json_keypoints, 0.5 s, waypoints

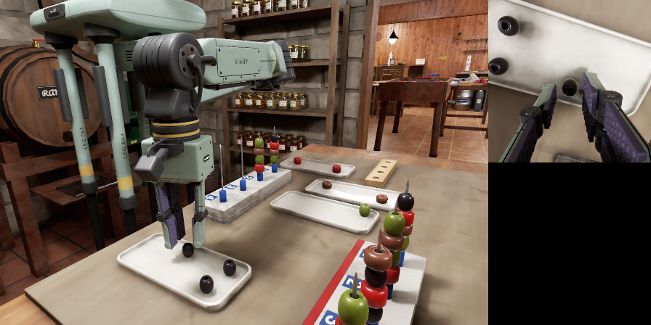R 630 -379 58, 0 0 -100, -95 -31 0, 28. Base. Camera 942 -661 291, -55 78 -29, 82 57 -3
{"arm": {"points": [630.2, -379.2, 177.7, 652.9, -371.8, 57.7, 607.6, -386.3, 57.7]}, "base": [0.0, 0.0, 0.000]}

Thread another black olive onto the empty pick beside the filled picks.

{"arm": {"points": [629.9, -379.4, 159.0, 652.5, -371.9, 39.0, 607.2, -386.5, 39.0]}}
